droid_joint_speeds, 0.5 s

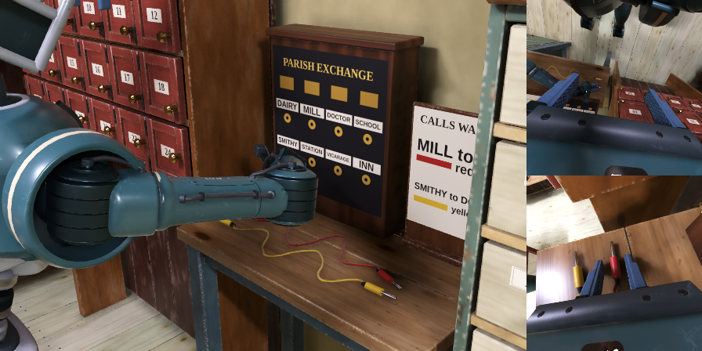R joints 78 16 -95 65 -61 47 -56, 551 63 16, 1 70 -72, 100 -2 0, 34. L joints 169 26 -113 82 -22 115 -122, 259 126 508, 0 0 -100, 0 100 0, 110. Torso joints 336. Base. Camera -221 -896 594, 61 70 -37, 75 -66 -3

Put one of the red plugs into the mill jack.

[0.00, 0.04, 0.01, 0.04, 0.01, 0.01, -0.02, 1.00, 0.00, 0.00, 0.00, 0.00, 0.00, 0.00, 0.00, 0.00, 0.000, 0.000, 0.000, 0.000]
